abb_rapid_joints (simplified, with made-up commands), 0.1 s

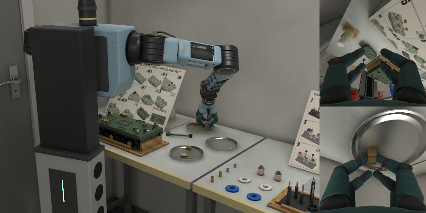R joints 76 55 -111 84 -105 32 109, 567 -302 807, 42 15 -90, -34 94 0, 12, tips 18 -15 130, 19 14 130, -19 8 128, -19 -9 128. L joints 82 29 -79 54 -89 101 -42, 564 219 981, -22 -10 -97, 38 -93 0, 30, tips 19 23 131, 19 -23 131, -19 -23 131, -19 23 131. Torso joints 735. Base. Camera -1170 -738 1449, 89 34 -30, 36 -93 0
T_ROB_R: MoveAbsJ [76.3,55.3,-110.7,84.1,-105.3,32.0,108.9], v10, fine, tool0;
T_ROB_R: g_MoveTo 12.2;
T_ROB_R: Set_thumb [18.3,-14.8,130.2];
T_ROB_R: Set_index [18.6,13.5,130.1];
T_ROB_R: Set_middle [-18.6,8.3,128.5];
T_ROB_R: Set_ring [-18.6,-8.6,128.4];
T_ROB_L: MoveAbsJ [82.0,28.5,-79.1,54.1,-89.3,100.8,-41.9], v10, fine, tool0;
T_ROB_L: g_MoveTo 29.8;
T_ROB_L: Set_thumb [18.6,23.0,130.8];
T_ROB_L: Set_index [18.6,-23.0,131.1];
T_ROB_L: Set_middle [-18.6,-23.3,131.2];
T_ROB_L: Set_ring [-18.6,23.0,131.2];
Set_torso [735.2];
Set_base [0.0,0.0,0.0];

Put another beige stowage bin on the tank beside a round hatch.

T_ROB_R: MoveAbsJ [76.8,56.4,-110.8,86.3,-106.5,32.4,109.9], v100, fine, tool0;
T_ROB_R: g_MoveTo 0.0;
T_ROB_R: Set_thumb [18.3,-11.5,129.2];
T_ROB_R: Set_index [18.6,8.2,128.2];
T_ROB_R: Set_middle [-18.6,7.9,128.3];
T_ROB_R: Set_ring [-18.6,-6.9,128.5];
T_ROB_L: MoveAbsJ [82.0,28.6,-79.1,54.2,-89.3,100.8,-41.9], v10, fine, tool0;
T_ROB_L: g_MoveTo 29.4;
T_ROB_L: Set_thumb [18.6,22.3,131.1];
T_ROB_L: Set_index [18.6,-22.9,131.6];
T_ROB_L: Set_middle [-18.6,-23.4,131.3];
T_ROB_L: Set_ring [-18.6,23.5,131.2];
Set_base [0.1,0.0,0.0];
